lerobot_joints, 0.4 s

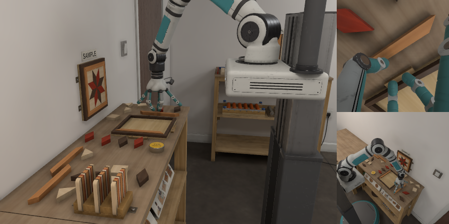R joints 35 48 103 1 29 -124, 488 -294 51, 0 1 -100, 4 100 1, 32, tips 0 -24 147, 111 -36 131, 14 20 146, -14 20 147, -109 -35 133. Torso joints 844. Base. Camera 185 1080 465, 17 -94 -30, -98 -18 0
{"j1.pos": 34.8, "j2.pos": 48.1, "j3.pos": 102.8, "j4.pos": 1.3, "j5.pos": 29.4, "j6.pos": -123.5, "grip.pos": 20, "thumb_x.pos": 0.0, "thumb_y.pos": -24.1, "thumb_z.pos": 146.7, "index_x.pos": 110.6, "index_y.pos": -35.7, "index_z.pos": 131.3, "middle_x.pos": 14.2, "middle_y.pos": 19.6, "middle_z.pos": 146.3, "ring_x.pos": -14.4, "ring_y.pos": 19.5, "ring_z.pos": 146.6, "little_x.pos": -109.0, "little_y.pos": -35.0, "little_z.pos": 132.8, "t1.pos": 843.8, "forward.pos": 0.0, "left.pos": 0.0, "turn_left.pos": 0.0}

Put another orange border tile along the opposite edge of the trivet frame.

{"j1.pos": 36.8, "j2.pos": 49.8, "j3.pos": 100.3, "j4.pos": 0.4, "j5.pos": 29.9, "j6.pos": -124.5, "grip.pos": 21, "thumb_x.pos": 0.0, "thumb_y.pos": -24.1, "thumb_z.pos": 146.7, "index_x.pos": 113.9, "index_y.pos": -36.6, "index_z.pos": 128.0, "middle_x.pos": 14.4, "middle_y.pos": 19.6, "middle_z.pos": 146.3, "ring_x.pos": -14.4, "ring_y.pos": 20.2, "ring_z.pos": 146.6, "little_x.pos": -113.3, "little_y.pos": -36.5, "little_z.pos": 128.5, "t1.pos": 843.9, "forward.pos": -0.1, "left.pos": -0.1, "turn_left.pos": 0.0}
